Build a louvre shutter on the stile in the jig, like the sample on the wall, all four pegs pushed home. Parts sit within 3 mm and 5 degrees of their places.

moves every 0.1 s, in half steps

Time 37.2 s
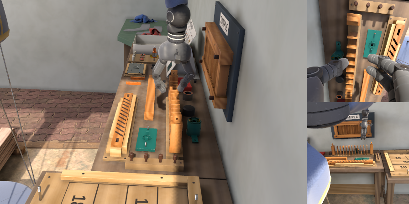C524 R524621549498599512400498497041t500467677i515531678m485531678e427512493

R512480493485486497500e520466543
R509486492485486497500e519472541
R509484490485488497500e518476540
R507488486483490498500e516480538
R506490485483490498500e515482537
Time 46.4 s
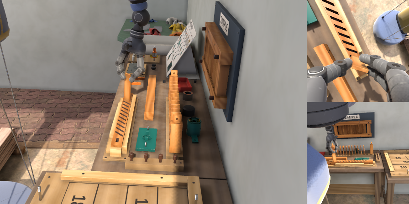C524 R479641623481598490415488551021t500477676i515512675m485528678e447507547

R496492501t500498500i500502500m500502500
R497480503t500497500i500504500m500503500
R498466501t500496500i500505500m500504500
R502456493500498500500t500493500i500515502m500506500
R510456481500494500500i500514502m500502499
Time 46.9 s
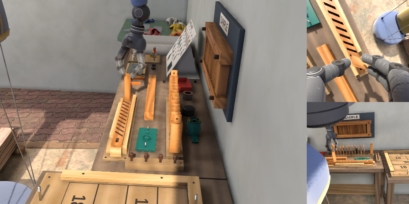C524 R479635622481598490414488550033t500471677i515519676m485534679e446503545

R528470459503488497500t500496500i500512502m500498499
R543490436505482496500
R552502418505476496500
R556504411503474495500e488492458
R556502411505474493500i500501500e488490461
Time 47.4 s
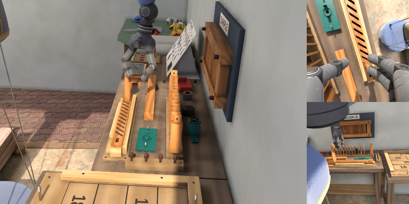C524 R491633604485598491406489533042t500467677i515530678m485532678e442498535

R556502411505474493500e487494456
R556502411505474493500e487498456
R556504411505474493500e488506458
R556502411505474493500e489528446
R555502410505474493500e491534448
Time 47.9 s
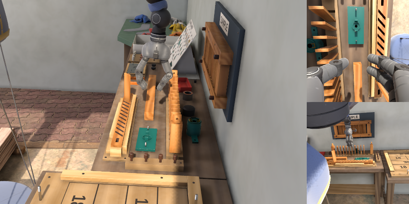C524 R507634580492599494401492509042t500467677i515531678m485532678e439498521

R557504409505476493500e490532454
R558504410505476493500e491536458
R556502411505474493500
R553504414505474493500e493530470
R545510426503478495500e497544474
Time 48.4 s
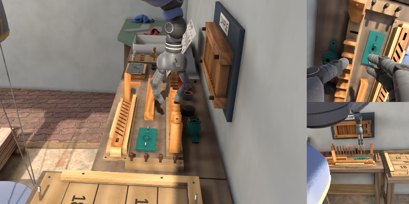C524 R524636555497600498401497484042t500467677i515531678m485532678e435505510

R537520441503484495500
R522536466502490496500
R508548488
R500542500
R497526503499500498500
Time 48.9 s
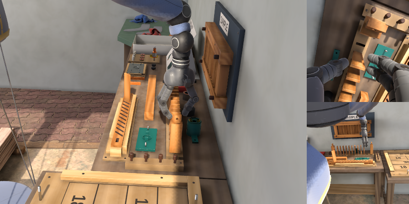C524 R529646546499600500403499476042t500467677i515531678m485532678e436514508

R497508503
hold
hold
hold
hold
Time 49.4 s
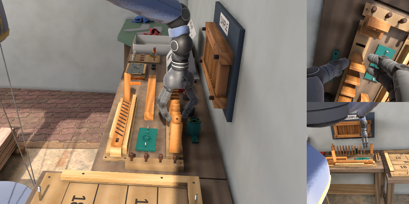C524 R529648546499600500403499476042t500467677i515531678m485532678e436515508

hold
hold
hold
hold
hold
hold
